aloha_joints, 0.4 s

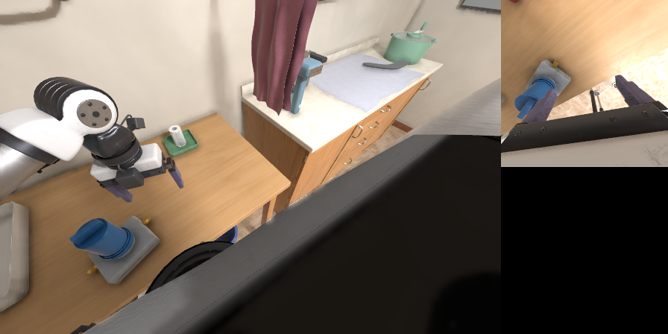R joints -81 103 62 134 61 100 134, 534 52 206, 0 -1 -100, -23 -97 1, 110. Torso joints 615. Base. Camera 234 -39 560, 53 -32 -79, -52 -85 0
[-1.412, 1.790, 1.085, 2.343, 1.068, 1.740, 2.339, 1.00, 0.615, 0.000, 0.000, 0.000]

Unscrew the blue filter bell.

[-1.700, 1.764, 1.138, 2.231, 1.146, 1.778, 2.808, 1.00, 0.615, 0.000, 0.000, 0.000]
